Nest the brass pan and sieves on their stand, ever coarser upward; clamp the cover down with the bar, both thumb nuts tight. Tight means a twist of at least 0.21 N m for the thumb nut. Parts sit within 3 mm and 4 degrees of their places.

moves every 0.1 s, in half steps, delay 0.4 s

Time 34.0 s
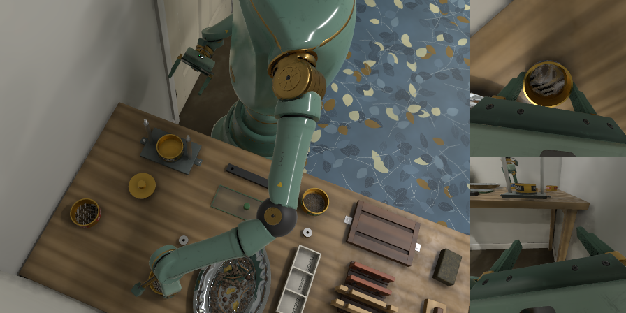C567 R470829456456512411412474540110e551781528 L467817285487599495461500592082e537734312

L502440500
L502462502
L502482502
hold
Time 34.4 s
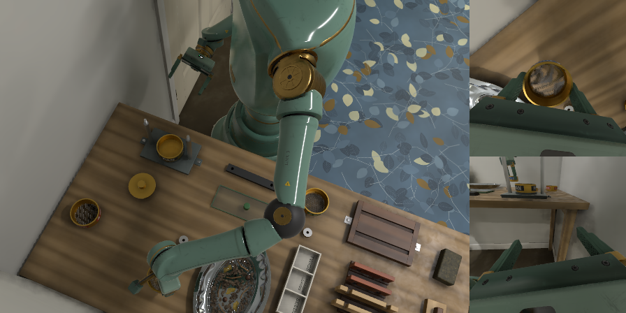C567 R471829456456512411412474540110e551781528 L467804285487599494461500592082e541728310

hold
hold
B493497509
B483491524
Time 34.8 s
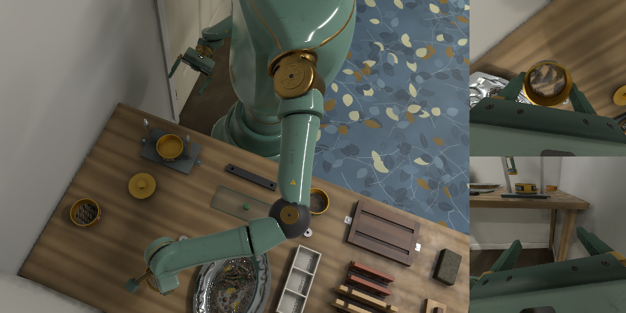C567 R470829456456512411412474540110e551781528 L467795285487599494461500592082e543725309

B472484541
B462479555
B456475564
B454473568
B454474567
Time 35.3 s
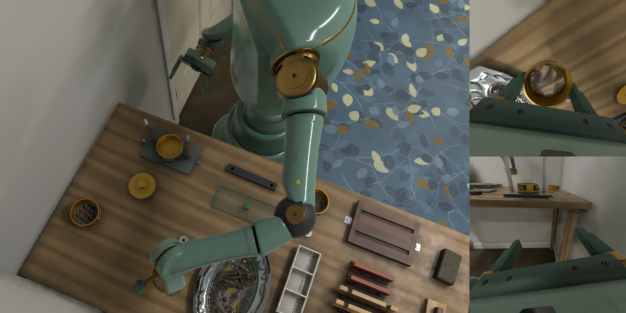C567 R472829455459513410411474537110e551781530 L474796284488599494458500591082e550725311

B458477561
B466481550
B476487535
B488494517
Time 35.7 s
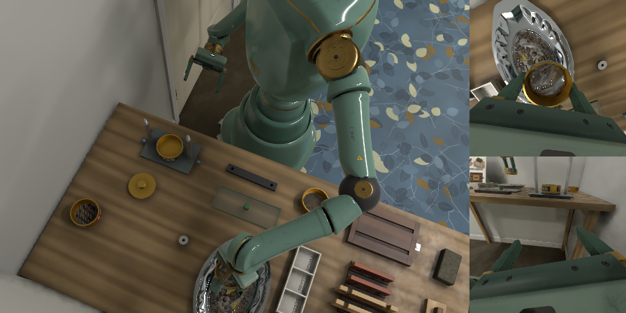C567 R487829456476512404406473521110e550781544 L520795288488599492442500582082e588725328

hold
hold
hold
L504496504
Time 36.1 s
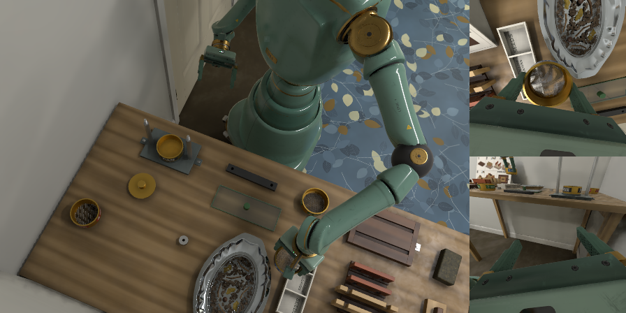C567 R499828459490512401404473506110e548781554 L556795298489599490431500572082e618725346

hold
hold
hold
hold
